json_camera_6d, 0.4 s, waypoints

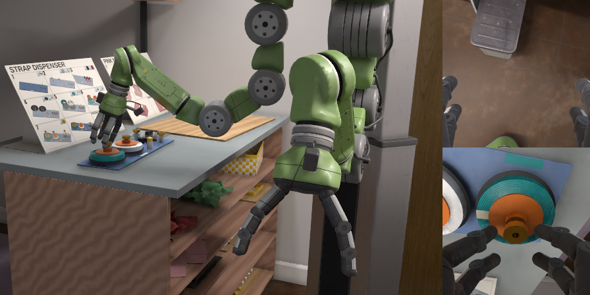R -356 -24 1596, -34 90 26, -12 24 -96, 40, tips 18 -28 146, 18 28 146, -18 27 146, -18 -27 146. L 100 148 723, -18 97 -16, -97 -15 16, 126, tips 18 74 147, 18 -74 147, -18 -74 147, -18 74 147. Base. Camera 449, 3 -97 -24
{"right": {"position": [-0.356, -0.024, 1.596], "rotation": [0.932, 0.362, -0.027, -0.120, 0.237, -0.964], "gripper": 0.040, "thumb": [0.018, -0.028, 0.146], "index": [0.018, 0.028, 0.146], "middle": [-0.018, 0.027, 0.146], "ring": [-0.018, -0.027, 0.146]}, "left": {"position": [0.100, 0.148, 0.723], "rotation": [-0.134, -0.185, -0.974, -0.975, -0.152, 0.163], "gripper": 0.126, "thumb": [0.018, 0.074, 0.147], "index": [0.018, -0.074, 0.147], "middle": [-0.018, -0.074, 0.147], "ring": [-0.018, 0.074, 0.147]}, "base": [0.000, 0.000, 0.000]}

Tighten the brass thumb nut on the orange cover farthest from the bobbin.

{"right": {"position": [-0.343, -0.017, 1.596], "rotation": [0.993, 0.008, 0.120, 0.115, 0.240, -0.964], "gripper": 0.039, "thumb": [0.018, -0.027, 0.146], "index": [0.018, 0.027, 0.146], "middle": [-0.018, 0.026, 0.147], "ring": [-0.018, -0.026, 0.147]}, "left": {"position": [0.099, 0.148, 0.723], "rotation": [-0.134, -0.185, -0.974, -0.975, -0.152, 0.163], "gripper": 0.126, "thumb": [0.018, 0.074, 0.147], "index": [0.018, -0.074, 0.147], "middle": [-0.018, -0.074, 0.147], "ring": [-0.018, 0.074, 0.147]}, "base": [0.000, 0.000, 0.000]}
